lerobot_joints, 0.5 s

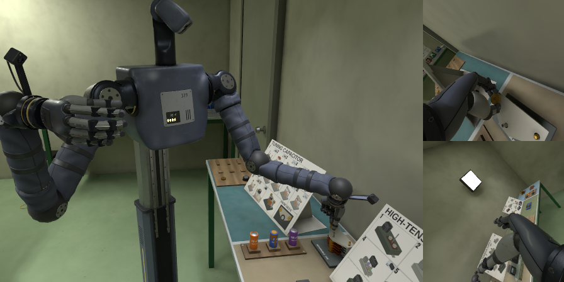R joints 13 36 44 129 91 -77 74, 425 -316 601, 32 95 -4, 95 -32 -2, 96, tips 15 -12 123, 21 106 124, 4 106 125, -13 107 122, -28 104 102. L joints 29 7 8 63 -32 -106 106, 508 420 84, -1 -1 -100, 53 -84 1, 21, tips 14 -29 124, 23 -65 125, 6 -65 124, -10 -40 62, -21 -39 56. Torso joints 929. Base. Camera 939 -495 711, -75 58 -32, 62 79 0
{"right_j1.pos": 12.8, "right_j2.pos": 36.0, "right_j3.pos": 44.4, "right_j4.pos": 129.5, "right_j5.pos": 90.9, "right_j6.pos": -77.2, "right_j7.pos": 74.4, "right_grip.pos": 100, "right_thumb_x.pos": 14.9, "right_thumb_y.pos": -12.0, "right_thumb_z.pos": 123.1, "right_index_x.pos": 21.1, "right_index_y.pos": 105.6, "right_index_z.pos": 124.2, "right_middle_x.pos": 3.9, "right_middle_y.pos": 106.3, "right_middle_z.pos": 125.3, "right_ring_x.pos": -12.5, "right_ring_y.pos": 106.7, "right_ring_z.pos": 121.6, "right_little_x.pos": -28.1, "right_little_y.pos": 104.4, "right_little_z.pos": 102.2, "left_j1.pos": 29.1, "left_j2.pos": 7.4, "left_j3.pos": 7.9, "left_j4.pos": 63.0, "left_j5.pos": -32.3, "left_j6.pos": -105.9, "left_j7.pos": 105.8, "left_grip.pos": 22, "left_thumb_x.pos": 14.2, "left_thumb_y.pos": -29.3, "left_thumb_z.pos": 123.8, "left_index_x.pos": 23.4, "left_index_y.pos": -65.4, "left_index_z.pos": 125.0, "left_middle_x.pos": 6.4, "left_middle_y.pos": -65.5, "left_middle_z.pos": 124.3, "left_ring_x.pos": -9.9, "left_ring_y.pos": -40.2, "left_ring_z.pos": 62.0, "left_little_x.pos": -21.2, "left_little_y.pos": -39.5, "left_little_z.pos": 55.9, "t1.pos": 928.7, "forward.pos": 0.0, "left.pos": 0.0, "turn_left.pos": 0.0}

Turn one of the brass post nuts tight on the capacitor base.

{"right_j1.pos": 12.9, "right_j2.pos": 36.1, "right_j3.pos": 44.2, "right_j4.pos": 129.5, "right_j5.pos": 90.8, "right_j6.pos": -77.2, "right_j7.pos": 74.6, "right_grip.pos": 100, "right_thumb_x.pos": 14.9, "right_thumb_y.pos": -12.0, "right_thumb_z.pos": 123.1, "right_index_x.pos": 21.1, "right_index_y.pos": 105.6, "right_index_z.pos": 124.2, "right_middle_x.pos": 3.9, "right_middle_y.pos": 106.3, "right_middle_z.pos": 125.3, "right_ring_x.pos": -12.6, "right_ring_y.pos": 106.7, "right_ring_z.pos": 121.6, "right_little_x.pos": -28.2, "right_little_y.pos": 104.3, "right_little_z.pos": 102.2, "left_j1.pos": 8.1, "left_j2.pos": 21.2, "left_j3.pos": -2.4, "left_j4.pos": 90.0, "left_j5.pos": -11.4, "left_j6.pos": -80.1, "left_j7.pos": 62.4, "left_grip.pos": 6, "left_thumb_x.pos": 15.9, "left_thumb_y.pos": -42.7, "left_thumb_z.pos": 120.2, "left_index_x.pos": 22.3, "left_index_y.pos": -59.8, "left_index_z.pos": 123.1, "left_middle_x.pos": 6.4, "left_middle_y.pos": -61.5, "left_middle_z.pos": 123.1, "left_ring_x.pos": -9.9, "left_ring_y.pos": -41.3, "left_ring_z.pos": 57.9, "left_little_x.pos": -21.0, "left_little_y.pos": -40.0, "left_little_z.pos": 53.0, "t1.pos": 928.4, "forward.pos": 0.0, "left.pos": 0.0, "turn_left.pos": 0.0}
